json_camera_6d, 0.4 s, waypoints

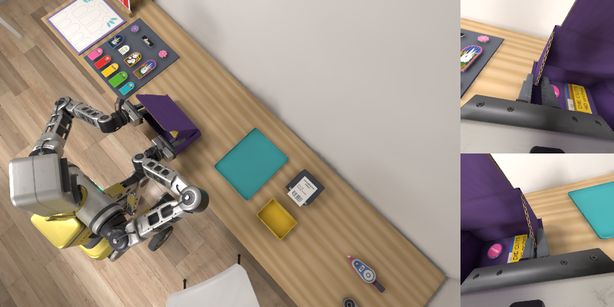R -218 -68 1067, 66 -50 56, 70 69 -20, 3. L -375 -225 1110, 66 -49 56, 68 71 -18, 18. Base. Camera 1130, 0 -25 -97
{"right": {"position": [-0.218, -0.068, 1.067], "rotation": [0.287, -0.520, -0.804, 0.697, 0.690, -0.197], "gripper": 0.003}, "left": {"position": [-0.375, -0.225, 1.110], "rotation": [0.313, -0.500, -0.808, 0.679, 0.713, -0.178], "gripper": 0.018}, "base": [0.000, 0.000, 0.000]}

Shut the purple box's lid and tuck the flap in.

{"right": {"position": [-0.217, -0.067, 1.068], "rotation": [0.294, -0.526, -0.798, 0.697, 0.690, -0.198], "gripper": 0.003}, "left": {"position": [-0.397, -0.208, 1.086], "rotation": [0.444, -0.589, -0.675, 0.680, 0.713, -0.174], "gripper": 0.018}, "base": [0.000, 0.000, 0.000]}
